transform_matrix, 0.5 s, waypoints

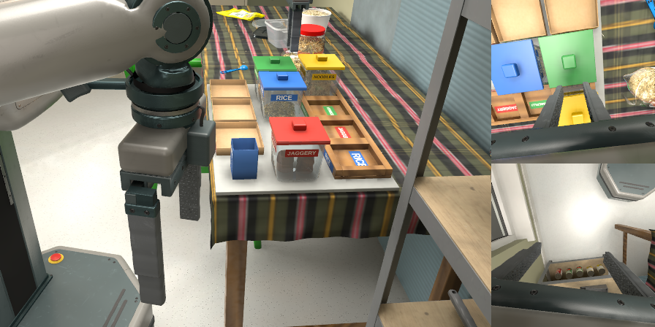R 547 -441 246, 0 0 -100, 0 100 0, 128. L 603 553 184, 1 1 -100, -28 96 1, 40. Base. Camera 682 -825 607, -12 84 -52, 98 17 4
right matrix: -1.000 0.000 -0.002 0.547 0.000 1.000 0.001 -0.441 0.002 0.001 -1.000 0.246; gripper: 0.128
left matrix: -0.961 -0.276 0.013 0.603 -0.276 0.961 0.011 0.553 -0.016 0.007 -1.000 0.184; gripper: 0.040
base: 0.000 0.000 0.000

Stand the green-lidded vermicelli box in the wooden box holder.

left matrix: -0.961 -0.276 0.004 0.555 -0.276 0.961 0.004 0.538 -0.005 0.003 -1.000 0.172
